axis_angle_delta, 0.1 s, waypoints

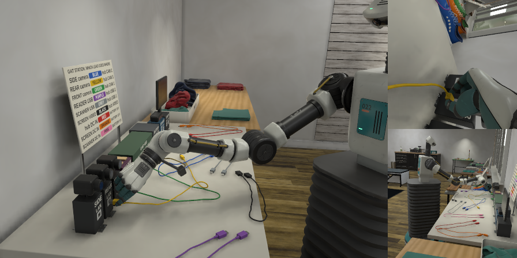R 762 -280 850, 55 -32 -77, 53 85 2, 2, tips 15 35 124, 16 60 125, 6 45 62, -10 43 55, -22 42 50. Base. Camera 899 555 1325, -39 -87 -28, -91 40 2

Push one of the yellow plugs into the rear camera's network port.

position: 0.6 -0.4 0.0; gripper: 0.0; thumb: 0.2 1.4 -0.4; index: 0.2 -1.4 -0.5; middle: 0.0 0.0 0.1; ring: 0.0 0.0 0.0; little: 0.0 0.0 0.0
base: 0.0 0.0 0.0
